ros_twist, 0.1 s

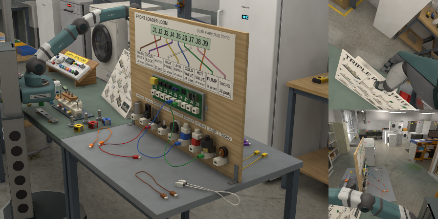R 669 130 334, -50 -2 -87, 86 6 -50, 24, tips 15 20 124, 15 74 125, 6 44 74. Base. Camera -172 -2819 995, 31 89 -33, 94 -33 -1

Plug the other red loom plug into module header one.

twist: {linear: {x: -0.002, y: 0.010, z: -0.003}, angular: {x: -0.01, y: 0.00, z: -0.03}}
gripper: {position: 0.024}
thumb: {thumb_x: -0.001, thumb_y: 0.021, thumb_z: 0.000}
index: {index_x: 0.000, index_y: -0.023, index_z: 0.000}
middle: {middle_x: 0.000, middle_y: 0.000, middle_z: 0.000}
cmd_vel: {linear: {x: 0.000, y: 0.000}, angular: {z: 0.00}}
